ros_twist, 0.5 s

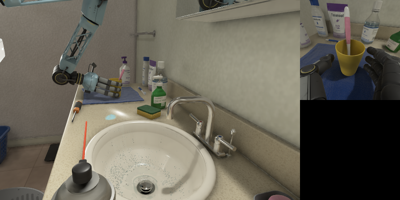R 655 107 61, 95 -14 -29, -14 -99 1, 94, tips 0 -59 176, 30 58 178, 0 57 178, -30 57 178. Camera 250 -875 323, 53 79 -30, 84 -55 4

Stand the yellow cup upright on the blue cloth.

twist: {linear: {x: -0.031, y: 0.004, z: 0.007}, angular: {x: 0.00, y: 0.00, z: 0.00}}
gripper: {position: 0.095}
thumb: {thumb_x: 0.000, thumb_y: 0.000, thumb_z: 0.000}
index: {index_x: 0.000, index_y: 0.000, index_z: 0.000}
middle: {middle_x: 0.000, middle_y: 0.000, middle_z: 0.000}
ring: {ring_x: 0.000, ring_y: 0.000, ring_z: 0.000}
